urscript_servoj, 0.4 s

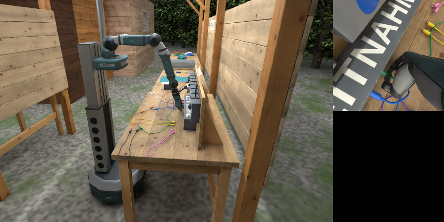R joints -1 80 83 4 102, 620 40 874, 30 59 -75, -1 -78 -62, 0, tips 18 36 106, 18 57 108, 6 45 63. Torso joints 915. Base. Camera 622 -1512 1509, -8 92 -39, 100 9 1
servoj([-0.0174, 1.3881, 1.4412, 0.0775, 1.7849])
rq_move(255)
set_thumb([0.018, 0.036, 0.106])
set_index([0.018, 0.057, 0.108])
set_middle([0.006, 0.045, 0.063])
set_torso([0.915])
set_base([0.000, 0.000, 0.0000])

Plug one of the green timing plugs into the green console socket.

servoj([-0.0159, 1.4032, 1.3906, 0.1043, 1.7836])
set_thumb([0.021, 0.059, 0.090])
set_index([0.024, 0.034, 0.091])
set_base([0.000, 0.000, -0.0004])
